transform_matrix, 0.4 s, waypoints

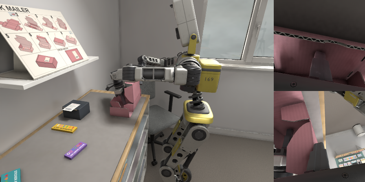R 354 -98 152, -10 70 -71, -99 -7 8, 0. L 454 -1 29, -27 -6 -96, -1 -100 7, 0. Base. Camera 136 1031 543, 20 -91 -37, -98 -22 1
right matrix: -0.006 -0.995 -0.101 0.354 -0.710 -0.067 0.701 -0.098 -0.705 0.076 -0.706 0.152; gripper: 0.000
left matrix: 0.963 -0.008 -0.268 0.454 -0.026 -0.998 -0.062 -0.001 -0.267 0.067 -0.961 0.029; gripper: 0.000
base: 0.000 0.000 0.000

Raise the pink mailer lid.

right matrix: -0.002 -0.995 -0.101 0.341 -0.708 -0.070 0.703 -0.111 -0.706 0.073 -0.704 0.162
left matrix: 0.963 -0.003 -0.269 0.454 -0.021 -0.998 -0.063 -0.001 -0.268 0.066 -0.961 0.017
base: 0.000 0.000 -0.001
